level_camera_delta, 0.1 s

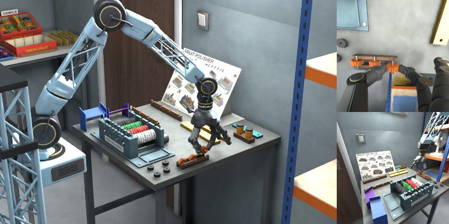R 144 1046 2041, 0 100 0, 80 1 60, 26, tips 0 -26 176, 30 110 168, 0 23 178, -30 110 168. Base. Camera 1104, 0 40 92, 100 0 0

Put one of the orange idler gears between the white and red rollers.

R498457500500490500485t500504499i500495503m500495499r500494503 B500500500
